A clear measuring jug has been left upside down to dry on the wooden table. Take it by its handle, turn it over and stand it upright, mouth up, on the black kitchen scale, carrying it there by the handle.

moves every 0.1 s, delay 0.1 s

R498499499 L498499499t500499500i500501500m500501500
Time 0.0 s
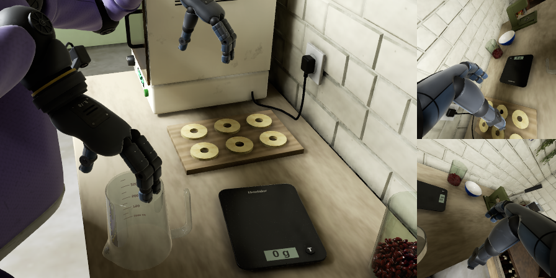C534 R472586367500600500589500454083t517489604i526592607m507592607e425545306 L500585464499600499411500546083t517511604i526408607m507408607e437584517

L498506497t500489501i500512500m500512500
L499518492499499499500
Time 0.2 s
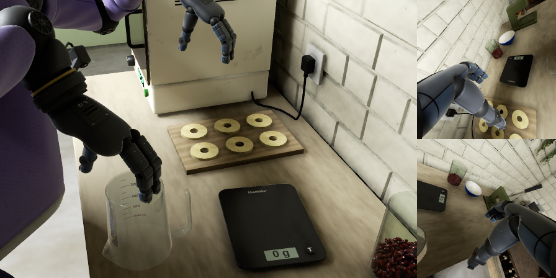C534 R472586367500600500589500454083t517489604i526592607m507592607e425545306 L500586464499600499411500546081t517508605i526411607m507411607e437585517

L499530487496498498500t500485501i500511500m500511500
L498539484493497497500t500487500i500511500m500511500
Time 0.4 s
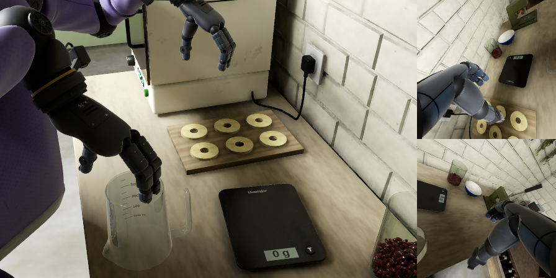C534 R472586367500600500589500454083t517489604i526592607m507592607e425545306 L500591462500600498411501545067t517501605i526418607m507418607e436586517

L497543482490495496500t500489500i500512500m500512500
L496545481487494495500t500495500i500504500m500502500
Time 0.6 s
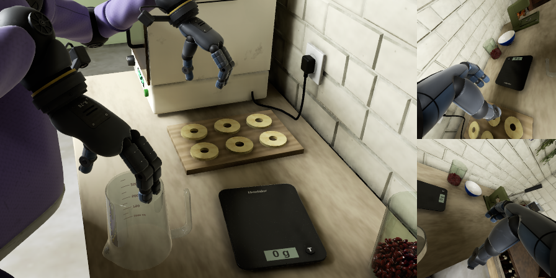C534 R472586367500600500589500454083t517489604i526592607m507592607e425545306 L500602457503599489409507541049t517491606i526427607m507427607e428596514

L496544480486494495500t501482498i500512498m500506499
L495543480485494494500t500494499i500505499m500503499
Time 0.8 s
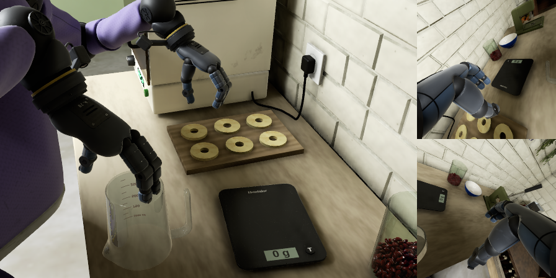C534 R472586367500600500589500454083t517489604i526592607m507592607e425545306 L499610454507598482408513537046t517489606i526428607m507428607e424600512

R499499500 L495539480484494494500t501482497i500515497m500509499
L494534481484495494500t499507501i500499501m500499501
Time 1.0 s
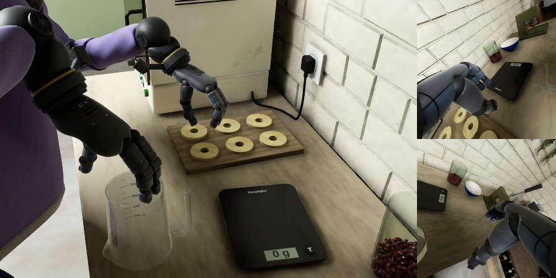C534 R472586367500600500589500454083t517489604i526592607m507592607e425545306 L499619449512595471407521530032t517481605i526433606m507433606e415608506

L494529483484496495500
L493525484483497496500i500495501m500495501
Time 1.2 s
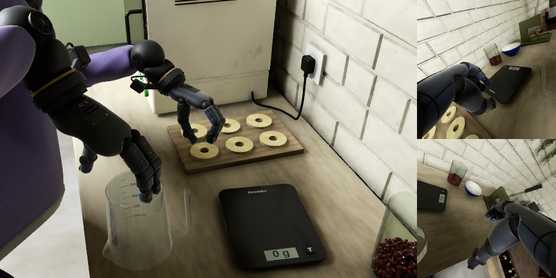C534 R472586367500600500589500454083t517489604i526592607m507592607e425545306 L498628444518589457407530522034t517483605i526434607m507434607e404615497

L493520485482497497500t500505500
L493516486482497497500
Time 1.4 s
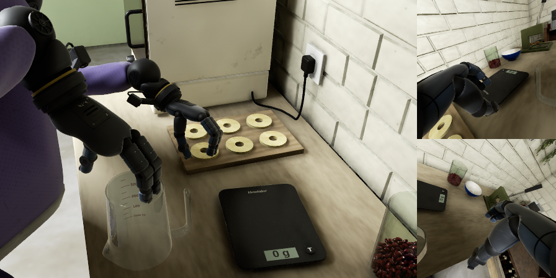C534 R472586367500600500589500454083t517489604i526592607m507592607e425545306 L497631441520584449407533518039t516487606i526432607m507432607e401617495

L493512487482498498500
L493508488482499499500
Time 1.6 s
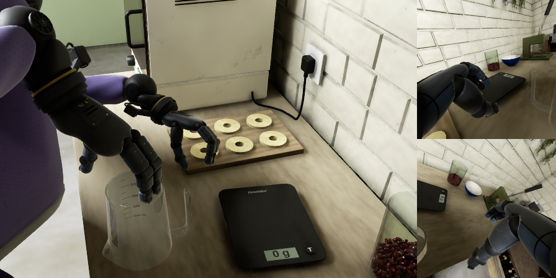C534 R472586367500600500589500454083t517489604i526592607m507592607e425545306 L495635437523573436408538509040t516488606i526432607m507432607e395618491

L493505490482499500500
L493503491483499502500
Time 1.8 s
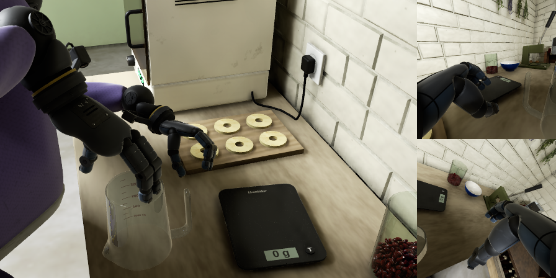C534 R472586367500600500589500454083t517489604i526592607m507592607e425545306 L494636435524564427408538503041t516488605i526432607m507432607e394617492

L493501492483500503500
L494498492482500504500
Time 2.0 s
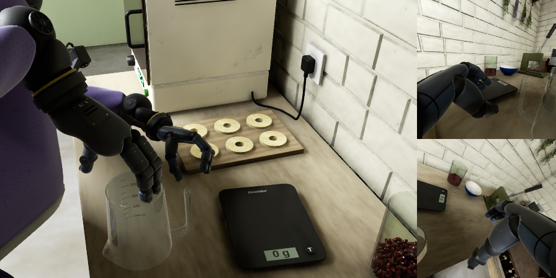C534 R472586367500600500589500454083t517489604i526592607m507592607e425545306 L493637433523557422407537499041t516488605i526432607m507432607e393617492

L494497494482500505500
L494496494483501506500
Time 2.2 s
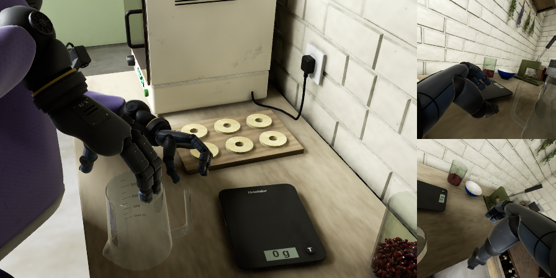C534 R472586367500600500589500454083t517489604i526592607m507592607e425545306 L492636431521544413406532493041t516488605i526432607m507432607e392618489

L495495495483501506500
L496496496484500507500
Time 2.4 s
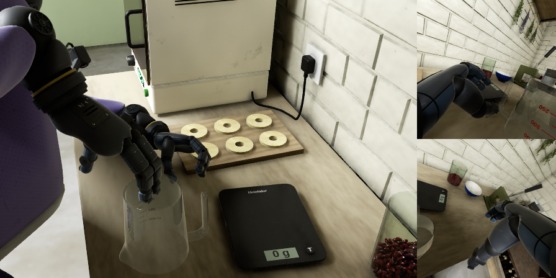C534 R472586367500600500589500454083t517489604i526592607m507592607e425545306 L491635430519537409404528491041t516488605i526432607m507432607e391619487

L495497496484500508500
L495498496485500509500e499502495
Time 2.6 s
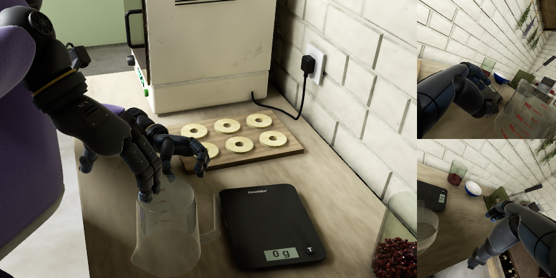C534 R472586367500600500589500454083t517489604i526592607m507592607e425545306 L490635429517523404403519487041t516488605i526432607m507432607e390621482

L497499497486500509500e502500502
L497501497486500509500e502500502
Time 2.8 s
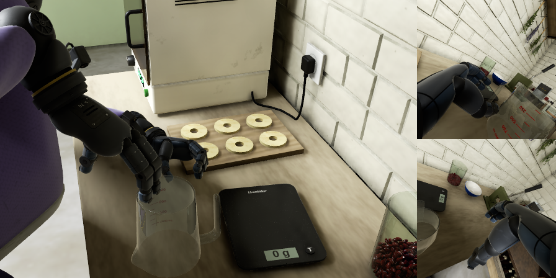C534 R472586367500600500589500454083t517489604i526592607m507592607e425545306 L489634429516514402402511485041t516488605i526432607m507432607e390621483

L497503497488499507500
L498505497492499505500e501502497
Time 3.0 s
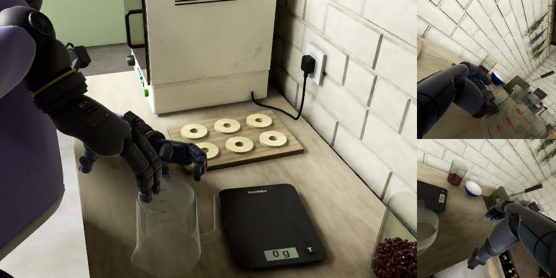C534 R473586367500600500589500454083t517489604i526592607m507592607e425545306 L489635428516506401401504484041t516488605i526432607m507432607e389621482

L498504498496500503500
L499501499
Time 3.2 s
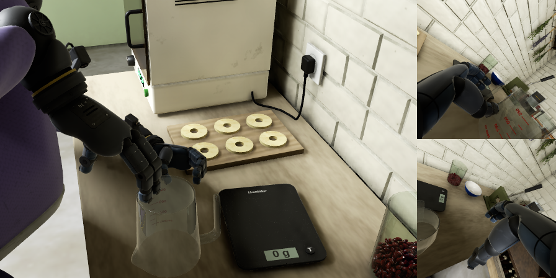C534 R472586367500600500589500454083t517489604i526592607m507592607e425545306 L489636427516503401401501484041t516488605i526432607m507432607e390621482

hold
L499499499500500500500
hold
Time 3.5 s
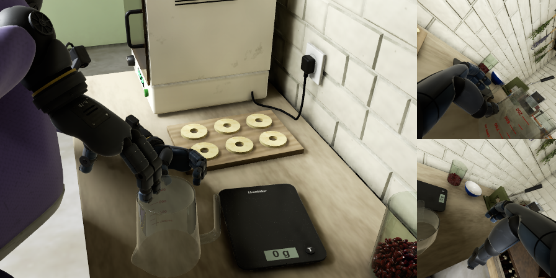C534 R472586367500600500589500454083t517489604i526592607m507592607e425545306 L489636427516502401401500484041t516488605i526432607m507432607e390622482

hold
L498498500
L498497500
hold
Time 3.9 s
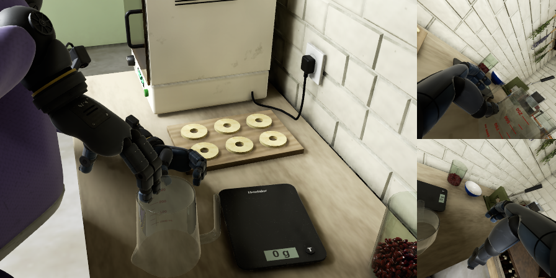C534 R472586367500600500589500454083t517489604i526592607m507592607e425545306 L489636427516502401401500484041t516488605i526432607m507432607e390621482

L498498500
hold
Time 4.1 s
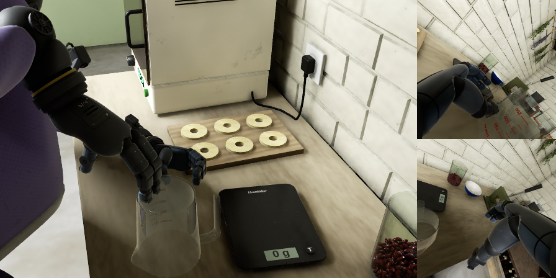C534 R472586367500600500589500454083t517489604i526592607m507592607e425545306 L489636427516502401401500484041t516488605i526432607m507432607e390621482

hold
L508500497499499500500t500495500i500505500m500505500
L518501493499498500500
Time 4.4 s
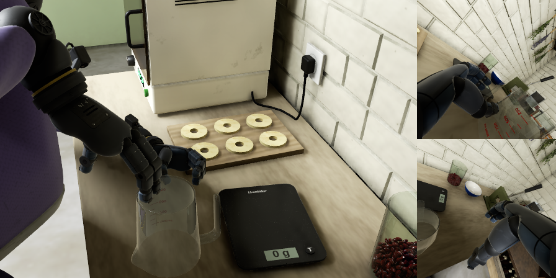C534 R472586367500600500589500454083t517489604i526592607m507592607e425545306 L489636427516502401401500484040t516488605i526432607m507432607e391622481

L524502487499497500500i500502500m500501500
L525503482499497499500t501485497i500509497m500505498
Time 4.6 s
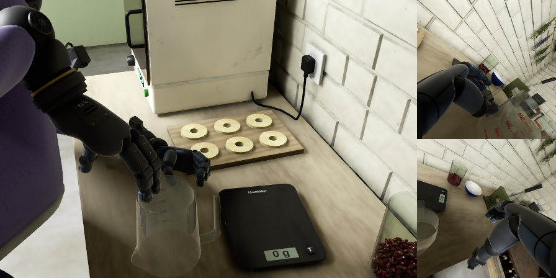C534 R472586367500600500589500454083t517489604i526592607m507592607e425545306 L494637426518501402402500482033t517484606i526436607m507436607e395624479

L523503476498496499500t500496499i500504499m500503499
L518502473498496500500t501489498i500510498m500506499
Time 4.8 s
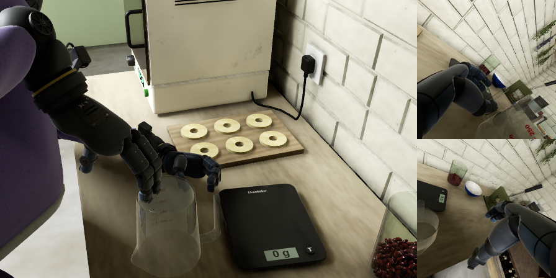C534 R473587367500600500589500454083t517489604i526592607m507592607e425545306 L500638421520500402402500480024t517478605i526438606m507438606e400627474

L512500474t500506501i500498501m500498501
L507499477
